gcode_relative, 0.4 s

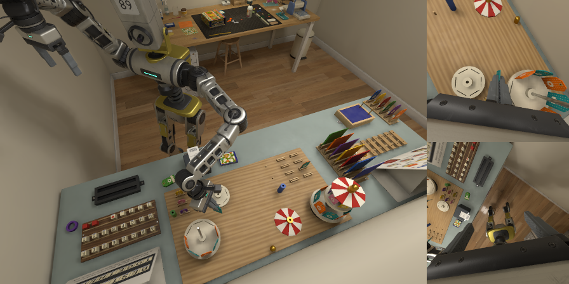R 398 -67 566, 0 0 -100, 0 -100 0, 110. L 478 511 137, -5 50 -86, 100 8 -1, 1. Base. Camera 682 620 921, -51 -27 -82, -44 90 -2

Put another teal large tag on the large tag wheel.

T2 G91 G1 X46.3 Y-12.9 Z-7.6 A0.3 B-0.1 C-3.9 S0.0
